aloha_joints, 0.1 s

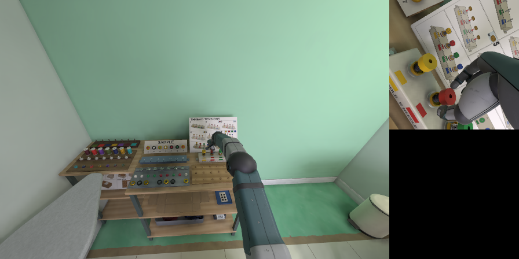R joints -8 59 55 27 -19, 818 106 93, 8 -19 -98, 92 39 0, 22, tips 15 21 124, 15 73 125, 6 43 74. Torso joints 610. Camera 30 181 764, 85 7 -52, 8 -100 0
[-0.134, 1.037, 0.963, 0.470, -0.331, 0.23, 0.015, 0.021, 0.124, 0.015, 0.073, 0.125, 0.006, 0.043, 0.074, 0.610]

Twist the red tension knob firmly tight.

[-0.138, 1.029, 0.987, 0.439, -0.403, 0.23, 0.015, 0.021, 0.124, 0.015, 0.073, 0.126, 0.006, 0.043, 0.074, 0.610]
